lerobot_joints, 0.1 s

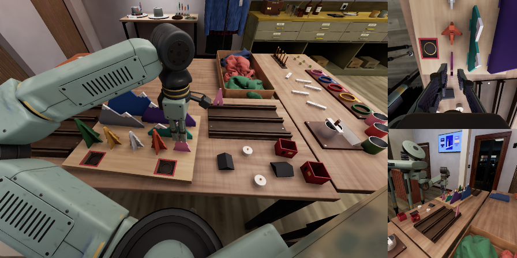R joints -49 108 59 127 57 102 34, 520 -109 973, 0 0 -100, 86 -51 0, 22. Torso joints 579. Base. Camera 229 -31 1308, 63 -27 -73, -39 -92 0
{"j1.pos": -49.4, "j2.pos": 107.7, "j3.pos": 58.7, "j4.pos": 127.2, "j5.pos": 56.6, "j6.pos": 102.2, "j7.pos": 34.2, "grip.pos": 18, "t1.pos": 578.9, "forward.pos": 0.0, "left.pos": 0.0, "turn_left.pos": 0.0}

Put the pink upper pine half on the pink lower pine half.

{"j1.pos": -45.0, "j2.pos": 111.0, "j3.pos": 58.8, "j4.pos": 120.8, "j5.pos": 55.4, "j6.pos": 103.5, "j7.pos": 34.3, "grip.pos": 18, "t1.pos": 579.0, "forward.pos": 0.0, "left.pos": 0.0, "turn_left.pos": 0.0}
